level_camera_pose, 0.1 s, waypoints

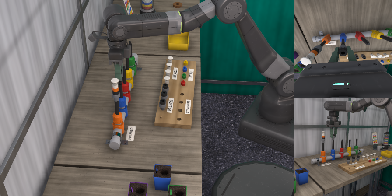R -113 854 1218, 0 100 0, 10 0 99, 26. Base. Camera 1063, -1 62 78, 100 1 0
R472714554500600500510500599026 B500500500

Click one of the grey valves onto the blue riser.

R472715554500600500511500599016
